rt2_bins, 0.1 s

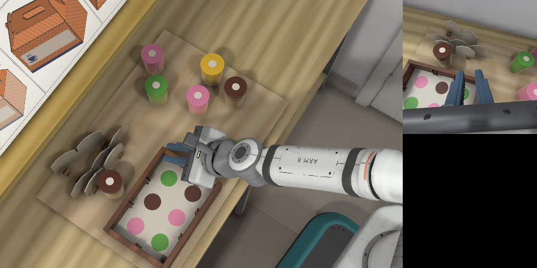R 583 145 215, 72 19 -67, 38 -91 15, 15. Base. Camera 313 392 1334, 21 -27 -94, -79 -62 0

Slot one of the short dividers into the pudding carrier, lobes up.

0 141 132 123 134 131 140 222 128 128 128
